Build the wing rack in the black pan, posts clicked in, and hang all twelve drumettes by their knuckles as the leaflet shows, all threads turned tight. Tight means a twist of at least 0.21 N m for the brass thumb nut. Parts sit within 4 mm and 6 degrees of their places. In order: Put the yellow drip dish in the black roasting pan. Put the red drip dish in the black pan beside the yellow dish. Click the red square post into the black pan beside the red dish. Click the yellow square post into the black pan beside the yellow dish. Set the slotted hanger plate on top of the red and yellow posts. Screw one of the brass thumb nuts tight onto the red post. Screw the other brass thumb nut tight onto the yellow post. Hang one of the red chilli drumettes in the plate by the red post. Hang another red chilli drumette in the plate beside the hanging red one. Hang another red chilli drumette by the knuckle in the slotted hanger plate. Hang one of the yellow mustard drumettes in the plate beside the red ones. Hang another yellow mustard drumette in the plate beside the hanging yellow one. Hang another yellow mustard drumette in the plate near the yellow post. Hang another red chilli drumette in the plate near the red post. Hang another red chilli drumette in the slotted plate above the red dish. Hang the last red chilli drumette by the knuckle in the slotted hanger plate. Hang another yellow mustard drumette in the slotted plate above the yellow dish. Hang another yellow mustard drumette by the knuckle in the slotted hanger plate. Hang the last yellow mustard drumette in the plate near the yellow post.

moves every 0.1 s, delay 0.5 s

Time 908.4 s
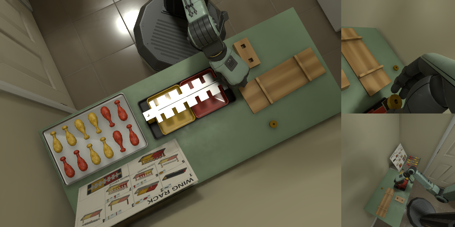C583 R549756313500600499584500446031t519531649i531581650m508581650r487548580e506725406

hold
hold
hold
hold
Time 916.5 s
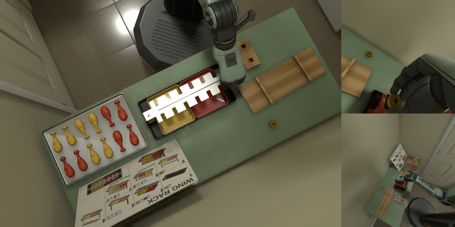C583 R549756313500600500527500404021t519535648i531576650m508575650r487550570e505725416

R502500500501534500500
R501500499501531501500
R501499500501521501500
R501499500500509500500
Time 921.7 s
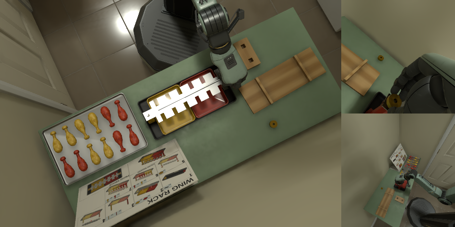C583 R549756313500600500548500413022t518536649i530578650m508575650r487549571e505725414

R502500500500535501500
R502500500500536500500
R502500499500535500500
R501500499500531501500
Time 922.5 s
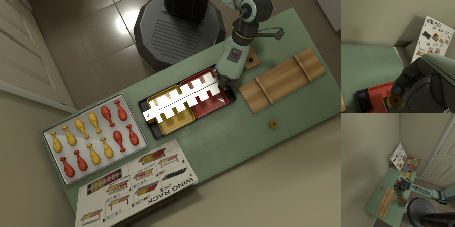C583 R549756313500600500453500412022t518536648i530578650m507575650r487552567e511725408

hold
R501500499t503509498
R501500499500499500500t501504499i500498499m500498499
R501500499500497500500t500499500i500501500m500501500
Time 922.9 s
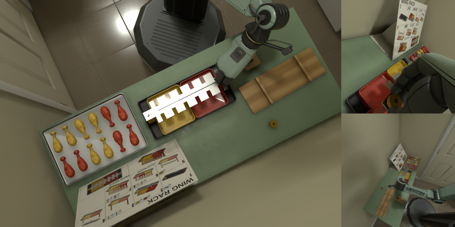C583 R550756313499600500428500431022t518536648i530577650m507575650r487552567e517723401

R500500499500489500500
R500500500501480500500i500501500m500501500
R500500501501472500500t501500500i500501500m500501500
R499500500500465499500t500499500i500502500m500501500
R499500500499464499500t500498500m500502500
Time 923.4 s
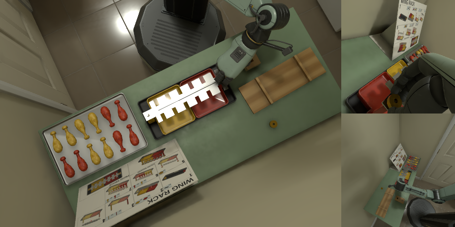C583 R550756313499600500428499431022t518535648i530578650m507575650r487552567e517723401

R499500501499466499500i500501500
R500500500500467500500m500501500
R500500499500468500500m500501500r500498504
R499500500500470499500t501500500r500499506
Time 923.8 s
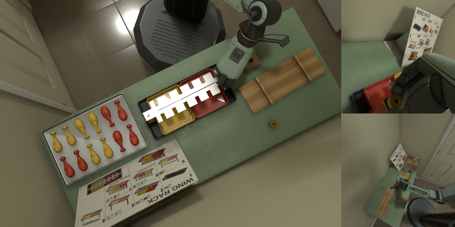C583 R550756313499600501450500414025t518534648i530579650m507578650r487552567e512724406

R499500500500470499500m501501500r500499508
R499500500500470500500r500499507
R499500499500470500500r500499506
R499500499500468499500r500499504
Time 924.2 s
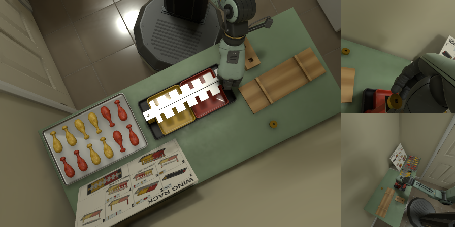C583 R550756313499600500501500400029t518532648i530581650m507579650r487552567e506725414

R499500500500467500500
R500500499501465500500
R500501499501463500500t500499500
R499500499501462500500
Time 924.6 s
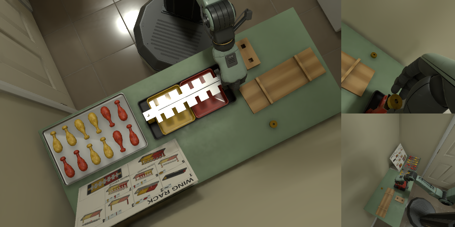C583 R549756313499600500545501411029t519532648i530581650m508580650r487550576e505725415

R499500500501463500500
R500500499501467500500
R500500499501473500500
R500500500501484501500
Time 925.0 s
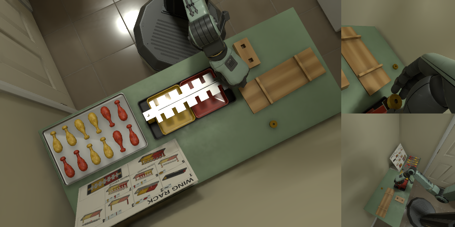C583 R549756313499600500583500444029t519532648i530581650m508580650r487549580e506725406

hold
R500500501500499500500
hold
hold
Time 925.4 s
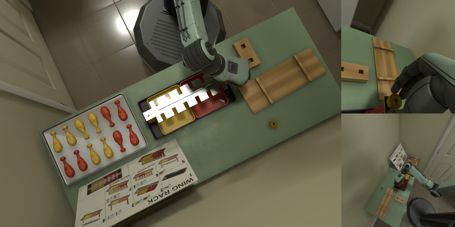C583 R549756312500600500600500496030t519531648i530581650m508580650r487549580e508722391

Rt500501500i500498500m500498500
R500500499500502500500t500504500i500495500m500495500
R500500500500504500500m500495500
R500499500500507500500t500504500i501500500m500494500
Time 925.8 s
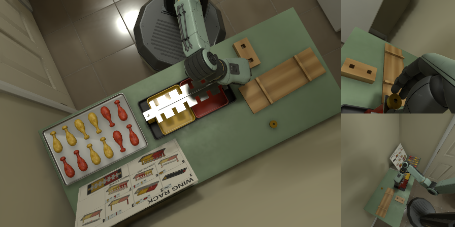C583 R549756312500600500599500510030t519531648i530581650m508580650r487549580e508720386

R499500500500516500500t501500500i500499499m500499499
R499500501500524500500t501504499i500496499m500498498r500500499
R500500502500531500500t501508498i499494499m500497498r500500496
R500500501500536500500t501509498i499494499m499495499
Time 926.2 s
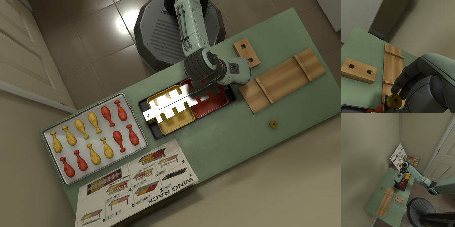C583 R549756312500600500600500509027t519533648i530579650m508578650r487549580e508720387

R500500501500537500500t502509498r500500496
R500500501499537500500t503509498i499494499m500495499r500500497
R500500501499536501500r500500497
R501500502499534501500r500500497
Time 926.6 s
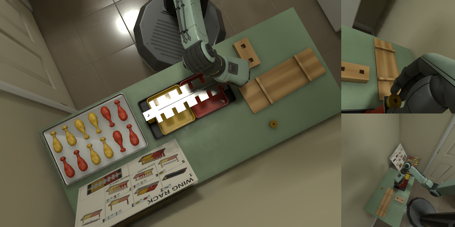C583 R549756312500600500599500486024t519534648i531578650m508576650r487549580e508722393

R501500502499532500500i499494498r500501497
R501500501499531500500
R501500501500530500500r500501497
R502500501500530500500
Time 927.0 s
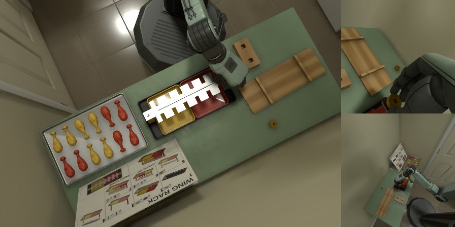C583 R549756312500600501577501437021t518535648i531577650m508574650r487549574e506725407

R502500501500531500500
R502500501500532501500t503510498r500501498
R502500501500534501500
R502500500500535501500
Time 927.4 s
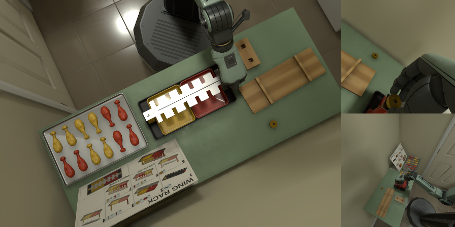C583 R549756313500600500538500407021t519535648i531576650m508574650r487550571e505725415

R503500500500536500500
R503500500500535500500
R502500499500531501500
R502500499501521501500
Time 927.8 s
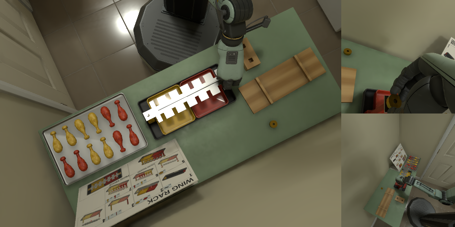C583 R549756313500600500492500400021t518535648i531576650m508574650r487550568e506725414

R502500499501509500500
hold
hold
R500500500500500500500
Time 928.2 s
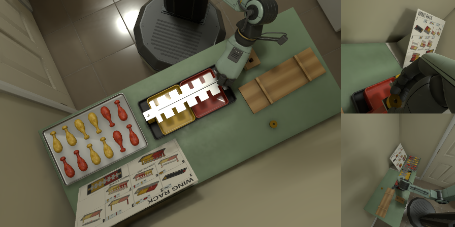C583 R549756313500600500442500419021t518535648i531577650m508575650r487551567e513724406

Rt505510498r500501500
hold
hold
R500500500
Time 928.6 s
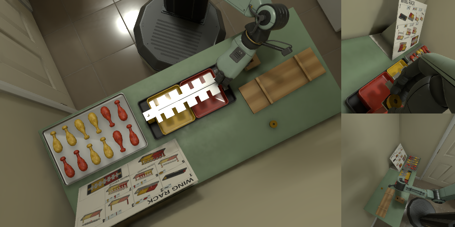C583 R550756313500600500427500431022t518535648i531576650m508575650r487551567e517723401

hold
hold
hold
R501500499500498500500t502509498i499495499m500497499
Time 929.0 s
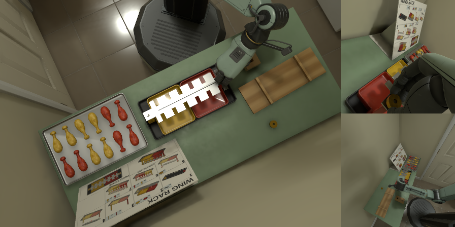C583 R549756313500600500427500431022t519535649i531576650m508574650r487552567e517723401

R502500499500495500500t501504499i499498499m500499499
R502500499500486500500t500499500i500500499m500501500
R502500499500476500500i500501500
R501500499500468500500t500499500
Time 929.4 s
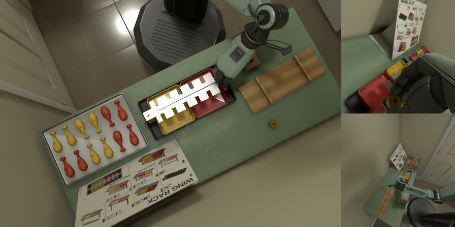C583 R549756313500600500428500431021t520535649i531577650m508574650r487552567e517723402

R500500500500464500500t500499500i500501500m500501500
R499500501500465499500t500498500i500502500m500501500
R499500501500466499500t500497500m500503500
R499500500499468499500t500498500m500502499
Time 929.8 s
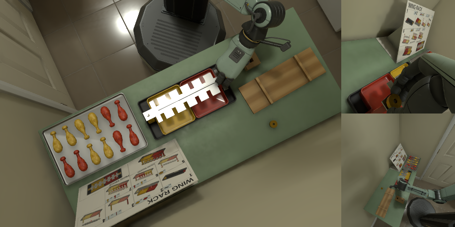C583 R550756313500600500439500421024t519534649i531578650m508575650r487552567e515724403

R500500500499469499500t501500500i500501500
R500500500500470500500t500501500m500502500r500499504
R499500499500470500500r500497507
R499500499500470500500r500497508
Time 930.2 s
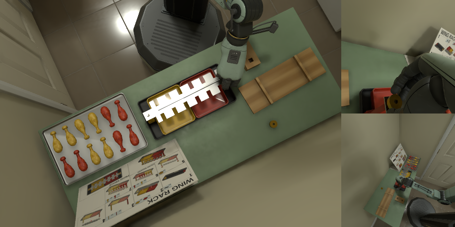C583 R549756313499600501487501401027t519532649i531579650m508577650r487552567e507725412

R499500499500469500500r500498507
R499500500500468500500r500500505
R499501500501466500500
R500500499501464500500r500500502
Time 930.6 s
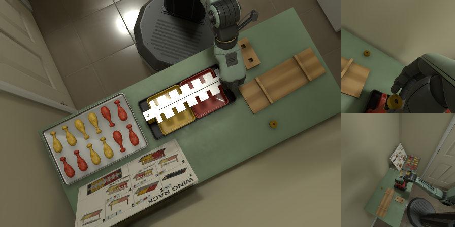C583 R550756313499600500534501406030t520531649i531581650m508580650r487551569e505725416

R500500499501463500500
R500500499501462500500
R500500499501464500500
R500500500501468500500
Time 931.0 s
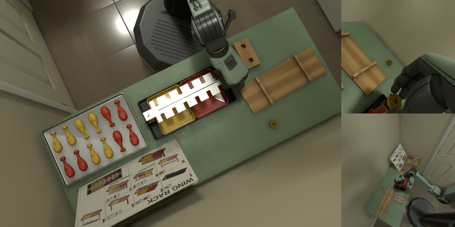C583 R549756313499600500574500432030t519531649i531581650m508581650r487549578e506725411

R500500500501477500500
R500500500501489500500
hold
hold
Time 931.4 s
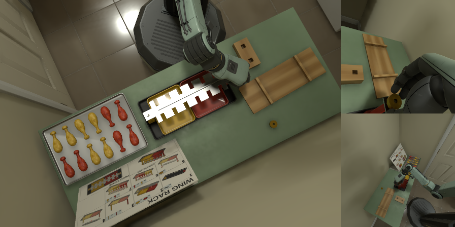C583 R549756312499600500598501482030t519531649i531581650m508581650r487548579e507723397

hold
hold
Rt500503500i500497500m500496500
R500500500500501500500t500505500i500495500m500495500
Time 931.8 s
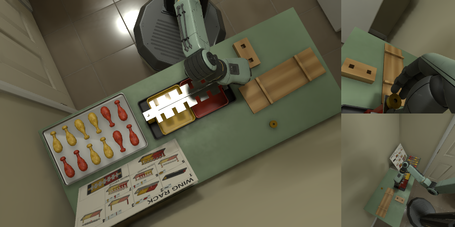C583 R549756312500600500599500510030t519531649i531581650m508581650r487548579e508720386

R500500500500504500500t500505500i500495500m500494500
R499500500500508500500t500505500i500499500m500494500
R499500500500515500500t500502499i499498499m500499499
R499500501499524500500t501506498i499496499m500497498r500500498
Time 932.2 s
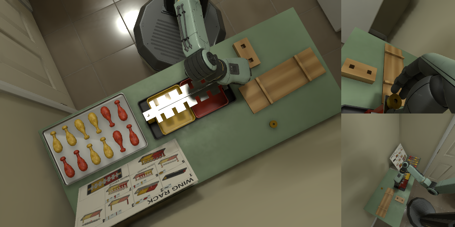C583 R549756312500600500599500510030t519532649i531581650m508580650r487548579e508720386

R500500501499531500500t501510497i499494498m499495497r500500496
R500500501500535500500t501509498i499495499
R500500501500537500500i499495499r500500496
R500500501499537500500t502509498r500500497
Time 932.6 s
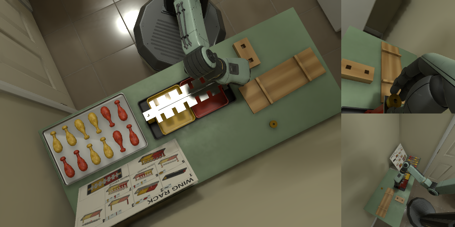C583 R549756312500600501600500501023t519535649i531578650m508576651r487548579e508721388

R500500501499536500500r500500497
R501500501499534500500r500501497
R501500501499531501500
R501500500500530501500r500501497
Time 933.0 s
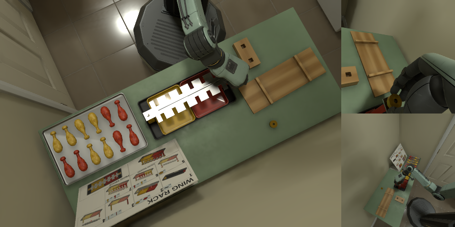C583 R549756312500600501589501454022t519536648i531577650m508576650r487548576e507724400

R501500500500530500500
R501500500499531500500r500501497
R501500501499531501500
R501500500500532501500
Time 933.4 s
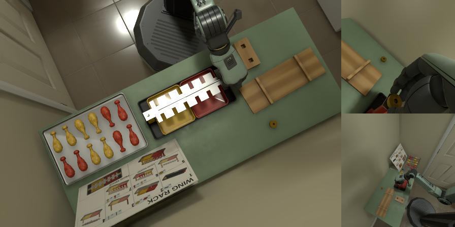C583 R549756313500600500553500415022t519536648i531577650m507576650r487549572e505725413

R501500500500533500500r499501499
R502500500500535500500
R502500500501536500500
R501500500501534501500
